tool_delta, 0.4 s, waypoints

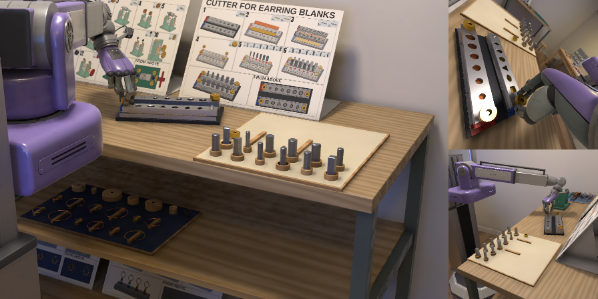R -247 572 1796, 2 100 -2, 59 -3 -81, 18, tips 15 31 122, 24 64 123, 7 64 122, -8 28 64, -17 31 56. Base. Camera 626, 0 37 93, 100 -1 0

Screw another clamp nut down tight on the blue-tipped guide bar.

R500500500500500488502t500499499i501502500m500501500r500500499l501500500 B500500500
